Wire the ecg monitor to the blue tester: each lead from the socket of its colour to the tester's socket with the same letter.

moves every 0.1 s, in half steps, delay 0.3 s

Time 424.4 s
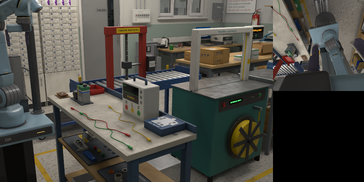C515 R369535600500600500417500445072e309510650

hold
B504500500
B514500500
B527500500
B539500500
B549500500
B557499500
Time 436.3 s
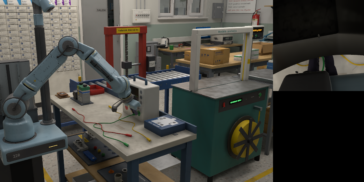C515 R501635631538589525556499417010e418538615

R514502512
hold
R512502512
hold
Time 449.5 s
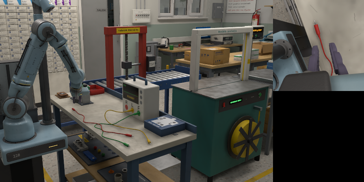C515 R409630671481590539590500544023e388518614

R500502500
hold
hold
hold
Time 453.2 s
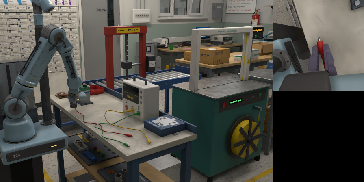C515 R403639679480590539589500546010e396523620

R606448479500558500500
R615472473500558500500
R620488464500558500500
R617502459500558500500e529510513
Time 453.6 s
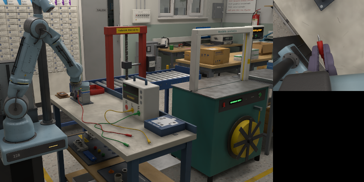C515 R414621676495590543599500511010e378515614

R616510455500560500500e534514520
R613516451500558498500
R609524450500556498500
R603536453500554500500
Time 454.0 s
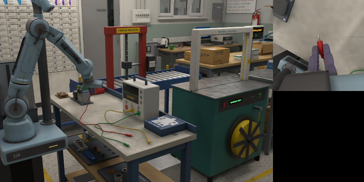C515 R437617670512590542596500473010e382516615

R596546456498550500500
R573556467498538500500
R548558483500522498500
R527550493500510498500
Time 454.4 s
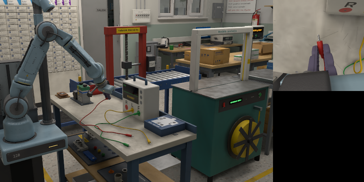C515 R464622658530590532572501431010e392521619

R510536500500504500500
R502518502
hold
R498502500
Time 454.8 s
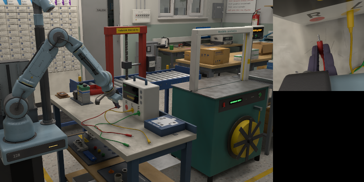C515 R476633653536590525557500418010e403528623

hold
R500500500
hold
R505498503
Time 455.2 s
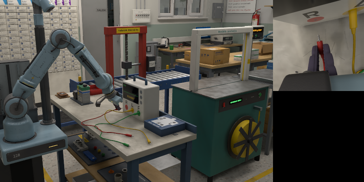C515 R476636653536590525557500417010e405529623

R509498506
R512498510498500500500
R514496510
R516496509
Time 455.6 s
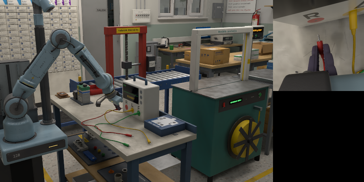C515 R476636653536590525557500418010e405529624

R516498509
R514500510
R514500510
R514500510
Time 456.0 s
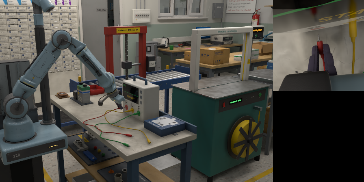C515 R480635656536590524557499418010e406531627

R514500510
R514498512
R514500512
R512500512e504508513
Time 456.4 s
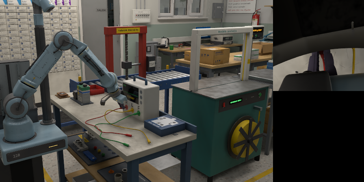C515 R483635658535590524556500417010e407532629

R514500512
R514500512
hold
hold
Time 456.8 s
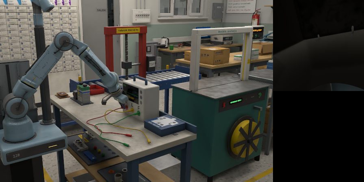C515 R484635659535591523556500417010e408534631

R512500508502502498500
R514502510502504498500
R514502510500504498500
hold
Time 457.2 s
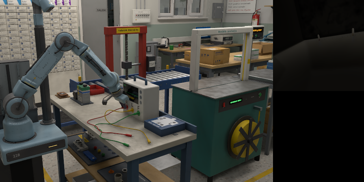C515 R485635659535591523556500417010e408534632

hold
R509502504
R504502501
R500502500
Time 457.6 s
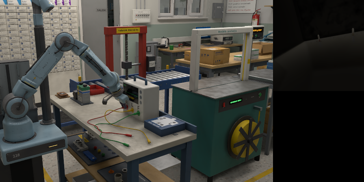C515 R485635660535591522554500416010e408535634

R498502498
hold
hold
R500500500500500500500
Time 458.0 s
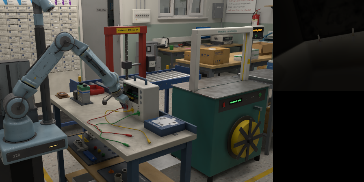C515 R485635660537590523554499416010e408534633

hold
hold
hold
R500500500500500500512
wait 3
R497496496
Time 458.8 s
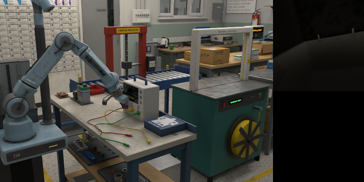C515 R485635660537590523554499416010e408534633

R488484492500502502500
R480470477500508502500
R477460451500518500500
R483460426500528500500
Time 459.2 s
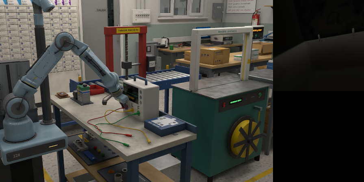C515 R485635660537590523554499416023e407534632

R494472397500538500500
R505488379500546500500
R511498370500548500500
R513504370500548500500
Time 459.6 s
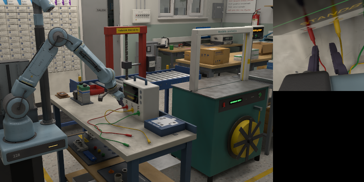C515 R480627649539590518543500410023e400528629

R515508369500550500500e517508495
R517510369498550500500
R517514371498548500500
R519518379500546500500
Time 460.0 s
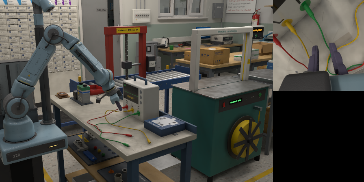C515 R482626622543590504508500400023e399525624

R520528399500540500500
R520532429500530500500
R515532459500520500500
R511524482500510500500
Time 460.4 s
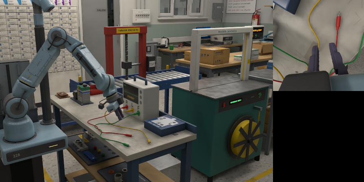C515 R485629594542590488472500404023e406529623

R506514497
R502504500
hold
hold
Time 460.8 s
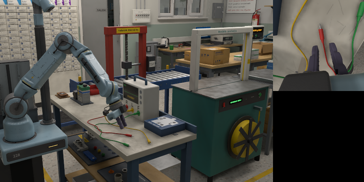C515 R488635583539590482457501410023e414535621

R504506499
R509514496
R515524493498502500500
R517528491
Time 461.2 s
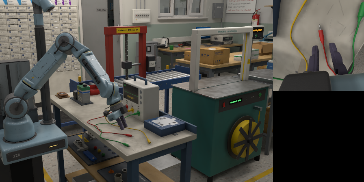C515 R489636583539590482457500410023e414536621

R517528491
R515526491
R511520496
R506514497
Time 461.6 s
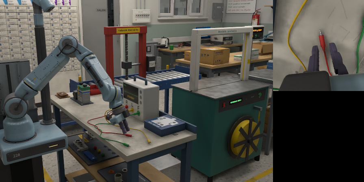C515 R492641581539590480456499410023e418539621

hold
R500502500
R500502502500500498477
hold
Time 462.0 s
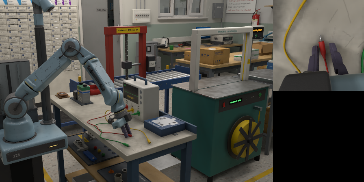C515 R494645580539590480456499410022e422542619

hold
R502502502
hold
hold
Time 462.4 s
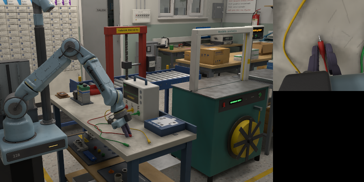C515 R494645580539590480456499410011e422542619

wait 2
R500488502504504501500
R500474502511508502500
R503462504519516505500
R507456507529524505500e492494501
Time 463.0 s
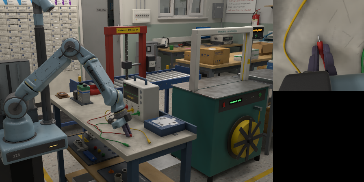C515 R494645580539590480456500410010e422542618

R517452517542534507500
R527448524550540507500
R538454530554544509500
R547462534555544510500
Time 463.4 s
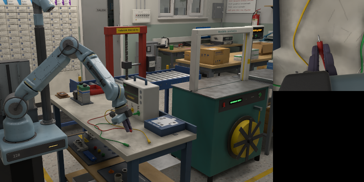C515 R494639581536592487447508415010e420540619

R552472539554544509500
R556478541554544509500
R558482540556544508500
R558486538554544509500
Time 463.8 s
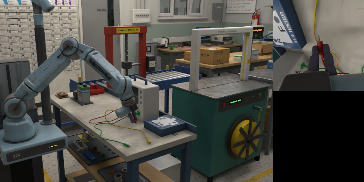C515 R502628588530594515421533448010e423542615

R558488540554546509500
R560490542556546508500e528538489
R562492538556544508500
R562492538554544509500
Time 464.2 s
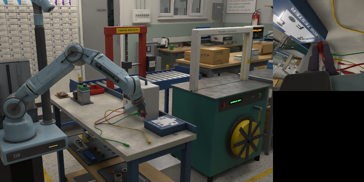C515 R515623596534584541409540493010e429549609

R561492536552546507500
R561494536554546507500
R552498529546538506500
R545502522538532505500
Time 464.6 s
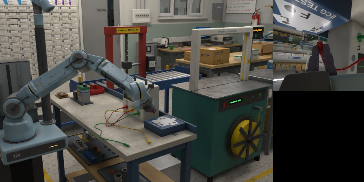C515 R528621605546566559412527539010e435557607

R532510519525522504500
R520516511514512501500
R509510504506506501500
hold
